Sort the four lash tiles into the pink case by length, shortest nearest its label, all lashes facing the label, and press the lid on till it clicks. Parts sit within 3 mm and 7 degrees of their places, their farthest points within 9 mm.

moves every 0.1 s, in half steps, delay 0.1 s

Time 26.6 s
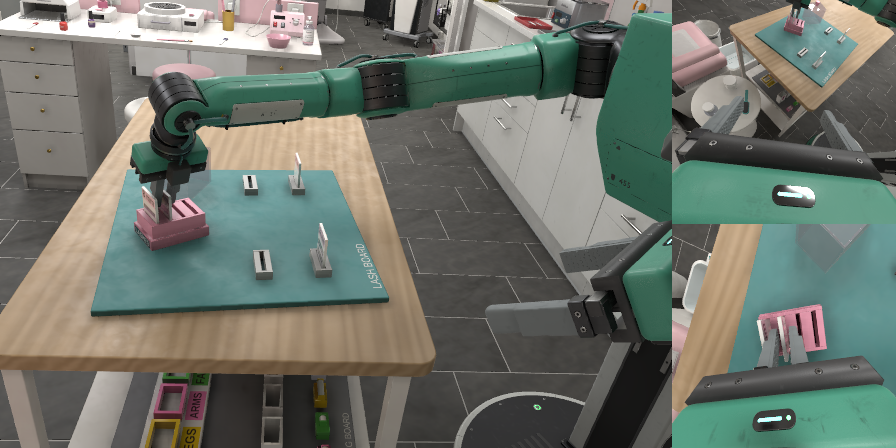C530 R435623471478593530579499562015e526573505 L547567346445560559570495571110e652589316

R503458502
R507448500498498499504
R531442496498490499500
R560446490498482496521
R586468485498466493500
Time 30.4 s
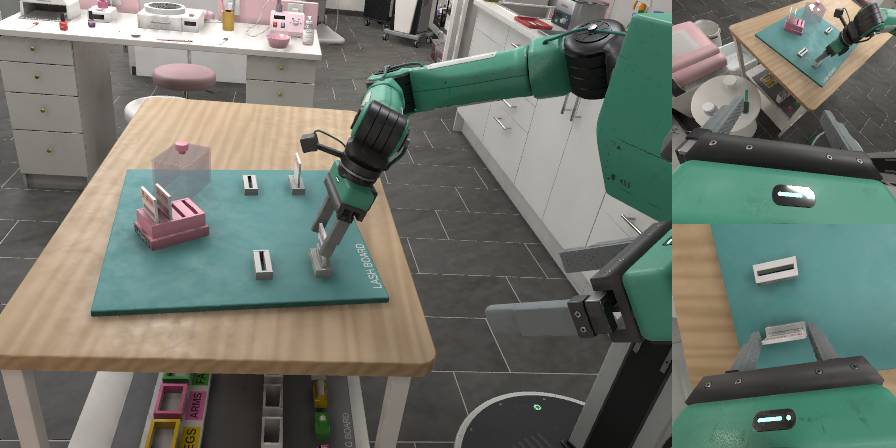C530 R504627455465594493480500598066e538588550 L547567346445560559570495571110e652589316

R502498501500500500460
R502498501500500500460
R502498501499500502460
R502498501499500502490
R502498501500500500490
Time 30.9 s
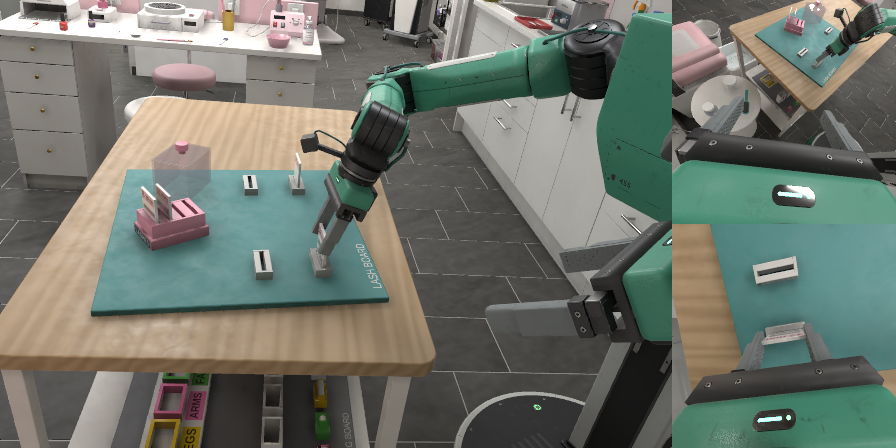C530 R504627455465593493480500598055e538588550 L547567346445560559570495571110e652589316

R502498501500500500490
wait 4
R502488501
R502476501
R502462501
R496450502500498500500
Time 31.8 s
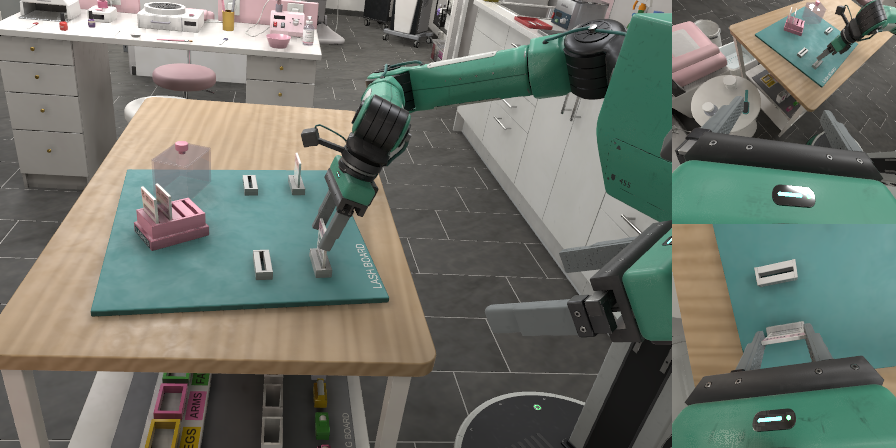C530 R504624455465593493480500598055e538587550 L547567346445560559570495571110e652589316

R474446508500496500500
R446452515501492498500
R420464523501486498500
R405472526500480500500
R401476528500478500500
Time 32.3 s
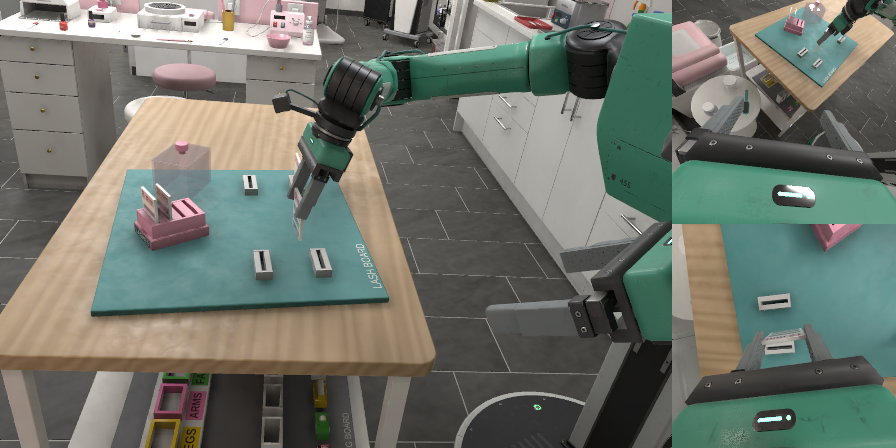C530 R490612459467594490472500596055e536581551 L547567346445560559570495571110e652589316

R401476528499478502500
R401476528499478502500
R400474527500476503500
R400476527500476503500
R401478528500478503500
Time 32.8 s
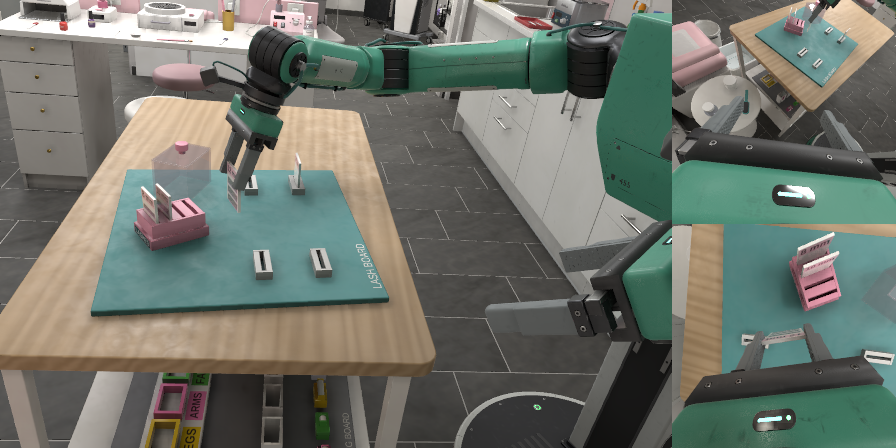C530 R462606467470594483451500587055e534576549 L547567346445560559570495571110e652589316

R405486526499480502500
R412498524499482502500
R440516517500490503500
R468528509500496503500
R489526504
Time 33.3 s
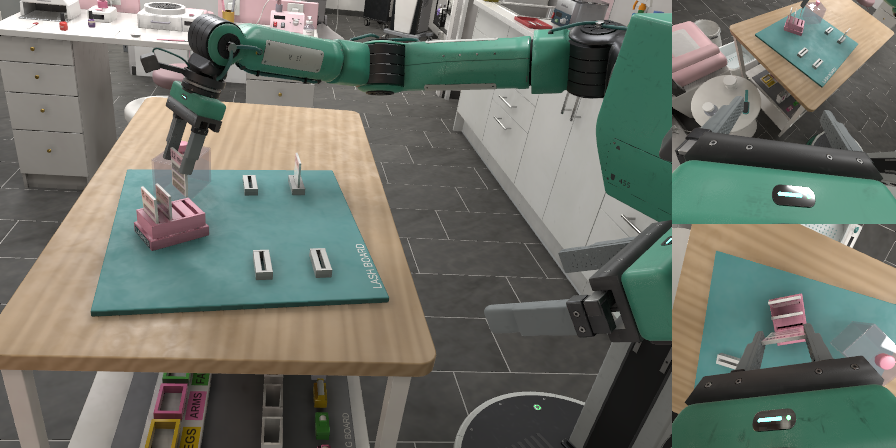C530 R440607473473594478439500579055e530572540 L547567346445560559570495571110e652589316

R500514500
hold
hold
R503498500
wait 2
R503502502
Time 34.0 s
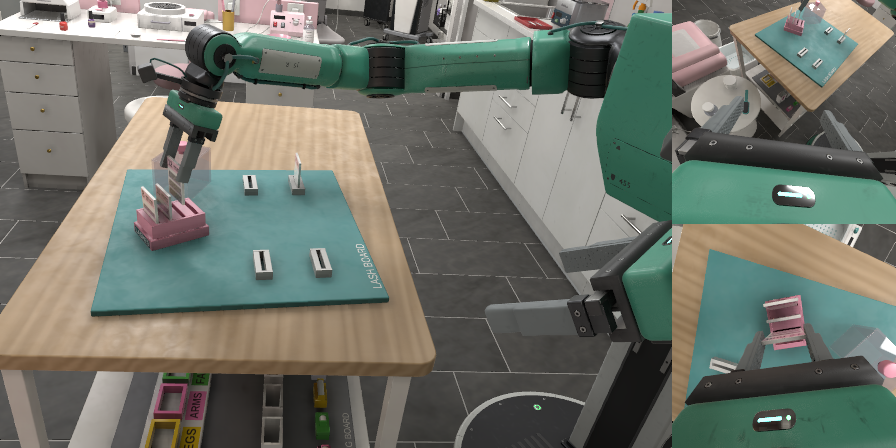C530 R439610473472594478438500579055e530573539 L547567346445560559570495571110e652589316

R503506502
R502508501
R502508501
R502508501
R503508502
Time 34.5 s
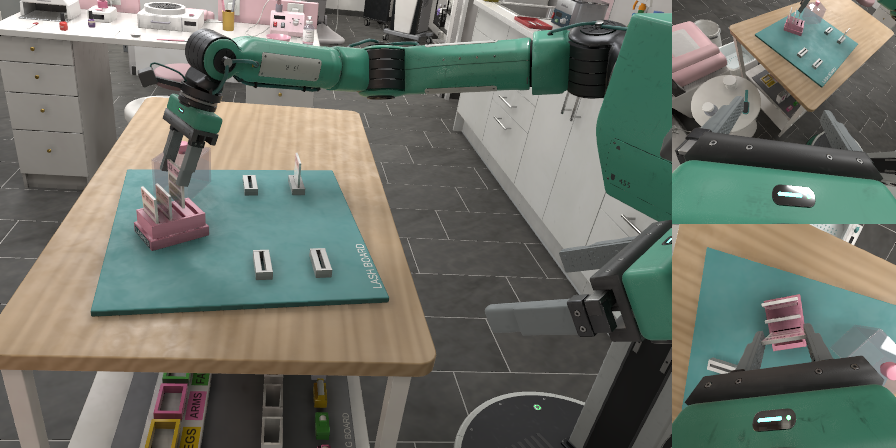C530 R439612473472594478438500579055e530574539 L547567346445560559570495571110e652589316

R504508501
R503508500
R503508500
R502508501
R502506501
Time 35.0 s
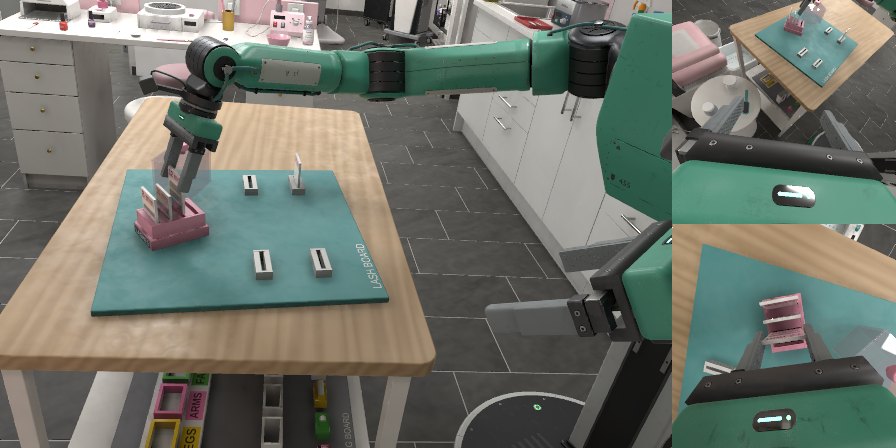C530 R439615474472594478438500579055e530575539 L547567346445560559570495571110e652589316

R503506500
R503508500
R502508501
R502508501
R504508501
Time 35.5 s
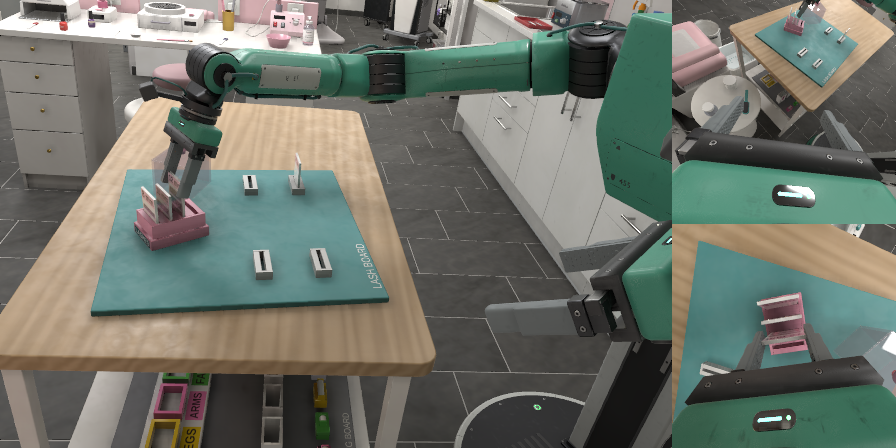C530 R439618474472594478438500579055e530576539 L547567346445560559570495571110e652589316

R504508501
R502506501
R502506501
R503508500
R503508500
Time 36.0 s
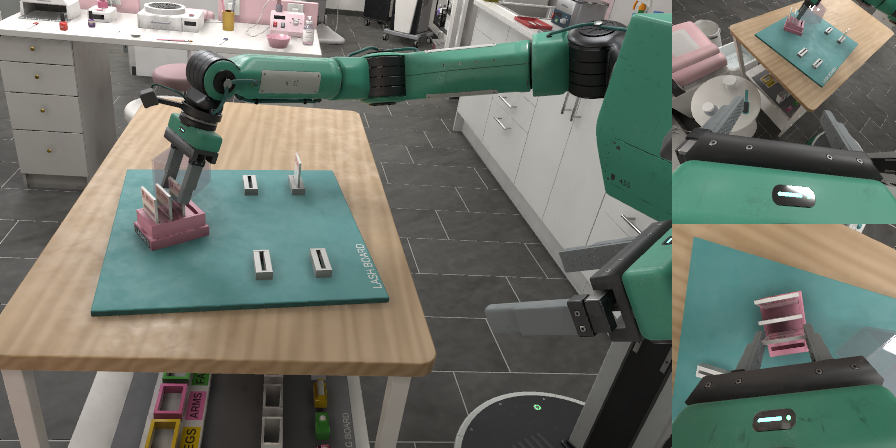C530 R439620474472594478438500579055e531577539 L547567346445560559570495571110e652589316

R502506501
hold
hold
hold
R503498500500500500513
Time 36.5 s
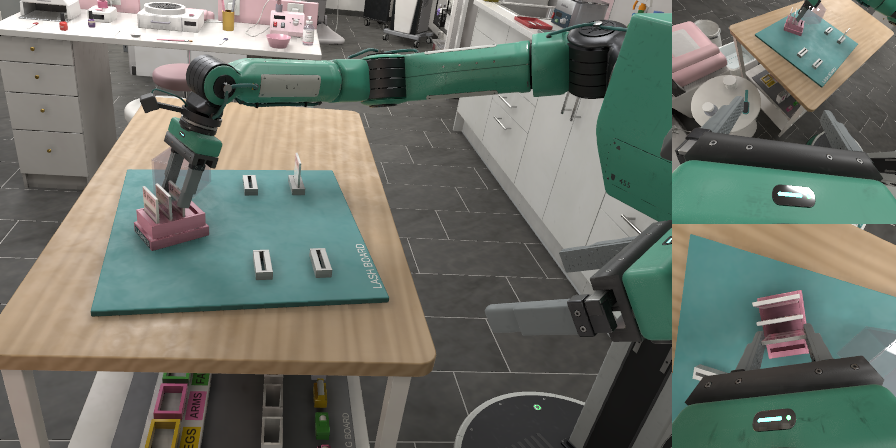C530 R439622474472594478438500579055e531578539 L547567346445560559570495571110e652589316

hold
hold
hold
hold
hold
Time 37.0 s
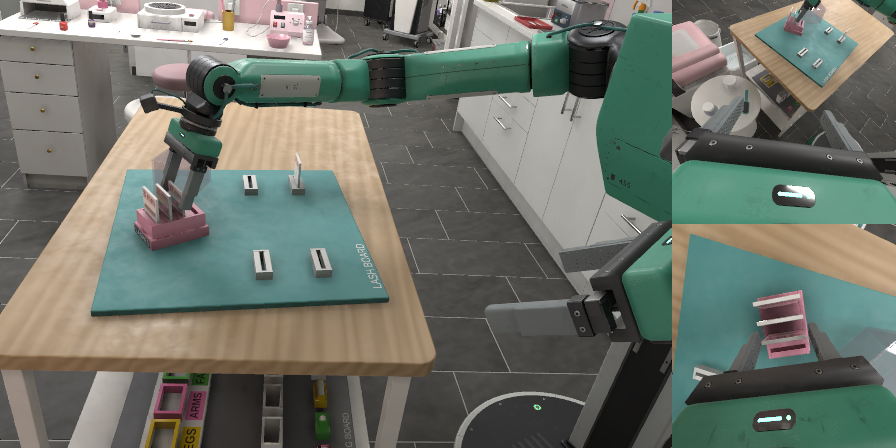C530 R439622474472594478438500579068e531578539 L547567346445560559570495571110e652589316

hold
hold
hold
hold
hold
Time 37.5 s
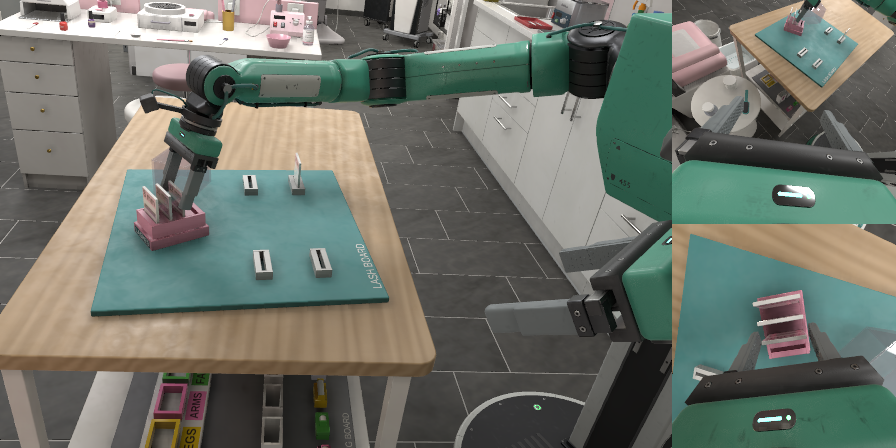C530 R439622474472594478438500579068e531578539 L547567346445560559570495571110e652589316

hold
hold
hold
R503486502
R503474502
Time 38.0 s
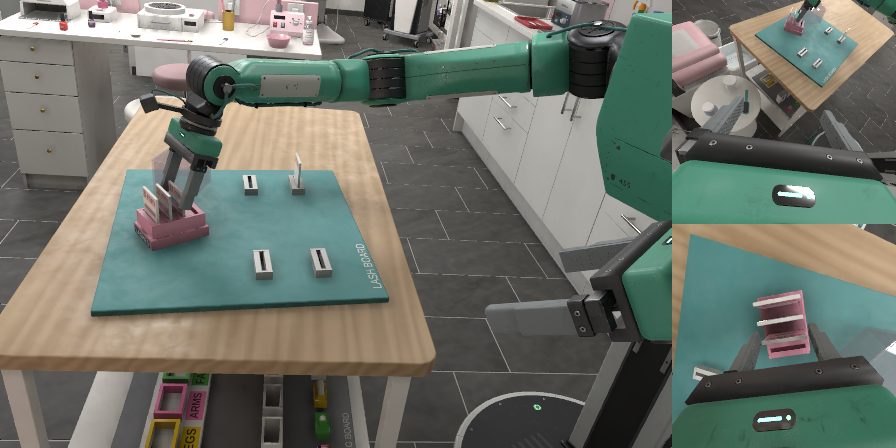C530 R439622474472594478438500579068e531578539 L547567346445560559570495571110e652589316

R503458500
R506450502500498500497
R526452525501490498500
R549462552502480497488
R568478573504466495500
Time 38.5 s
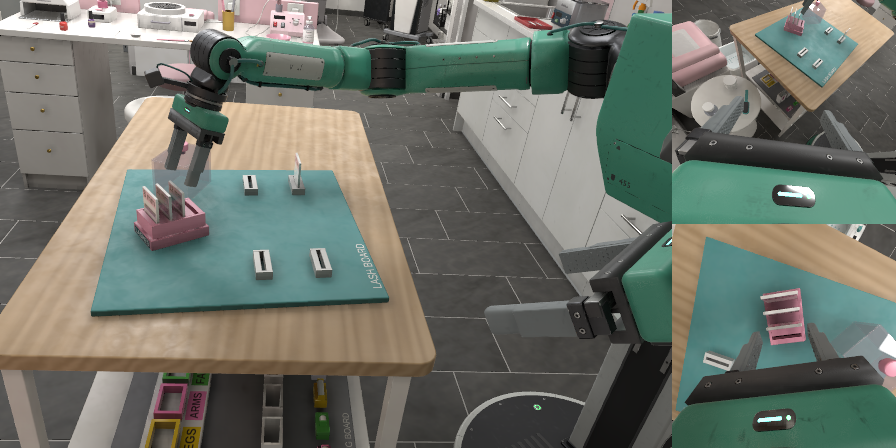C530 R443611477474594478434500575055e531574542 L547567345445560559570495571110e652589316

R579492584504452495484
R582498587504446495500
R584498585502444497491
R585498584500444497500
R585498586498444496500
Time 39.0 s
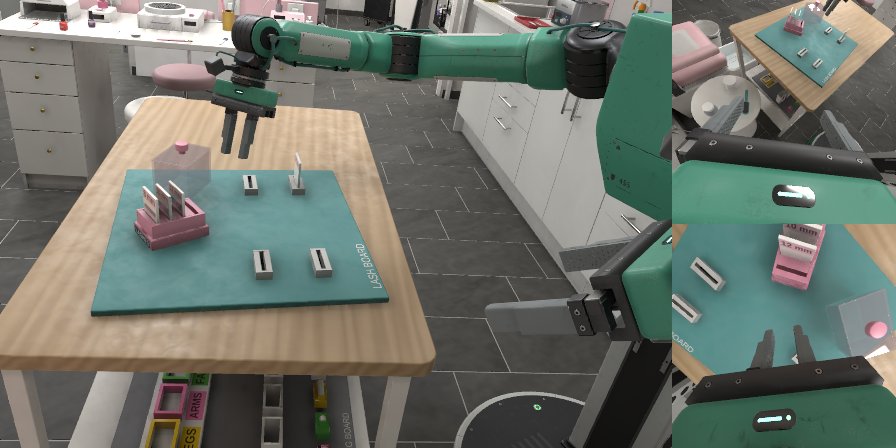C530 R463609500488595472408500538028e542572568 L547567346445560559570495571110e652589316

R585496586497444498500
R584498585494446498500
R580506583494450498500
R574516575494456498500
R552528554496472499500
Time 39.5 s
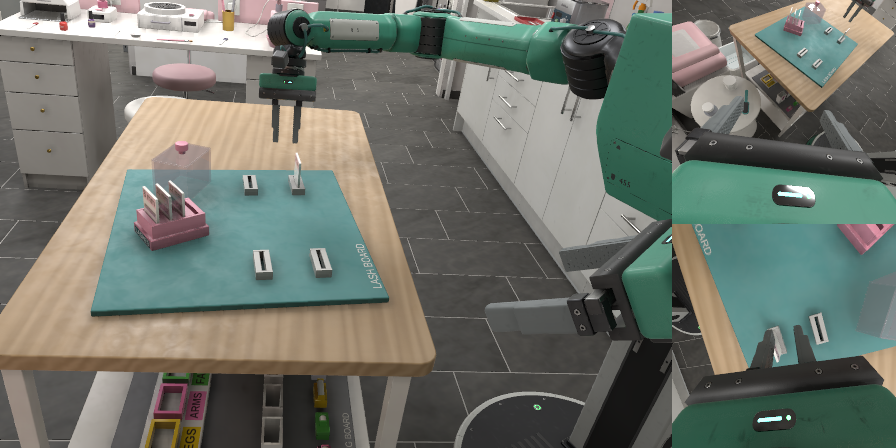C530 R485610522504594466401501490028e560563590 L547567346445560559570495571110e652589316

R530536530497486500500
R513530512
R506518502
hold
hold
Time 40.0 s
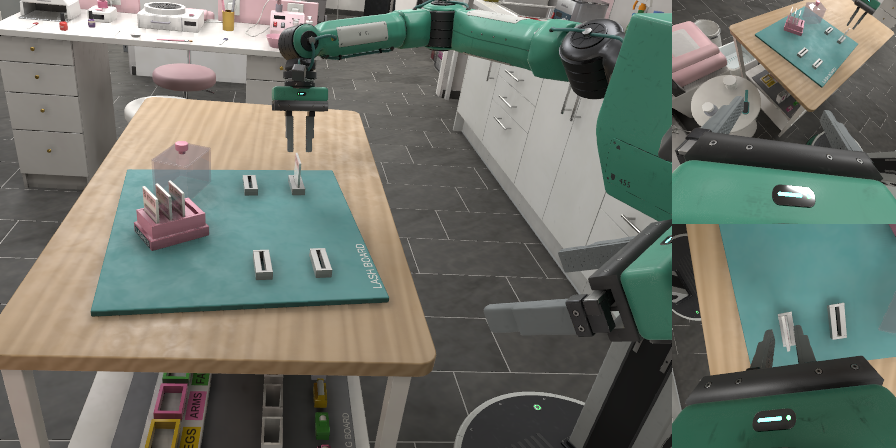C530 R490617528508593465402500480028e567559595 L547567346445560559570495571110e652589316

hold
R503498500
hold
hold
R504498498
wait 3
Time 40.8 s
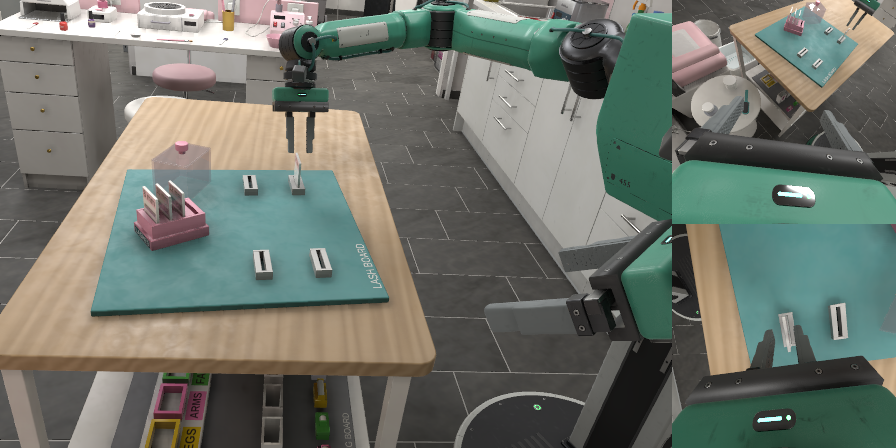C530 R491617528508594465402500480028e567559595 L547567346445560559570495571110e652589316

R500510500
R498524499499500502491
R500532497
R501532498500500500491
R503526500
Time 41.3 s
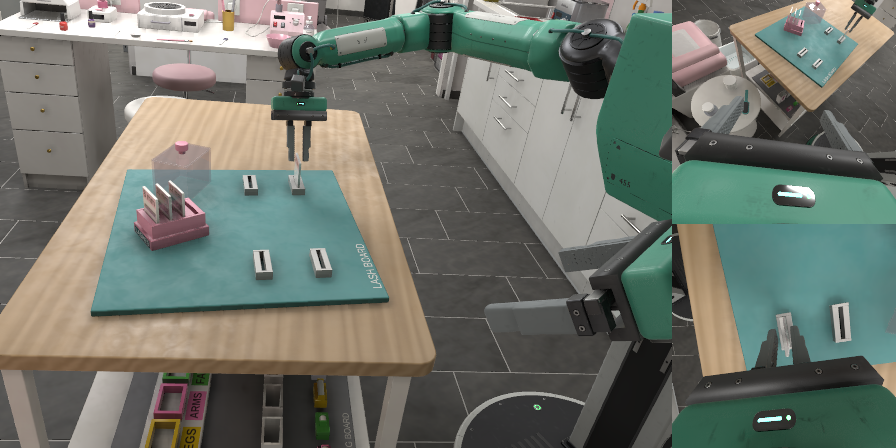C530 R490623528507593465402500480015e566560595 L547567346445560559570495571110e652589316

R504516501
R502506501
hold
R503498500
R503496500500500500485
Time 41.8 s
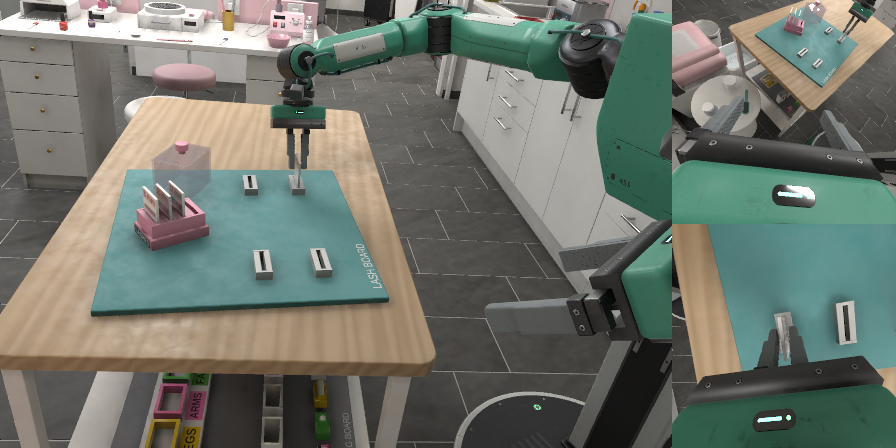C530 R490627528507593465402500480015e566561594 L547567346445560559570495571110e652589316

hold
hold
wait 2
R504498498
hold
R503498500
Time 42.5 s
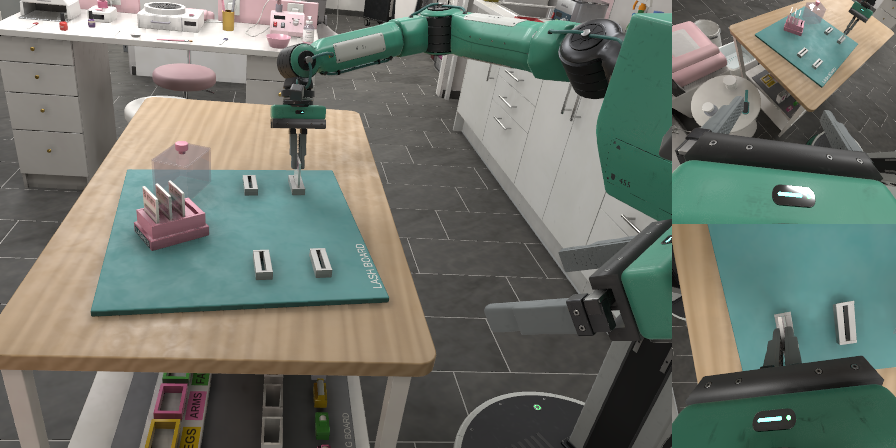C530 R490627528507593465402500480004e566561594 L547567346445560559570495571110e652589316

hold
R503496500
R503488500
R503474500
R503460500
R500450497500502500500
R483450480505516496500
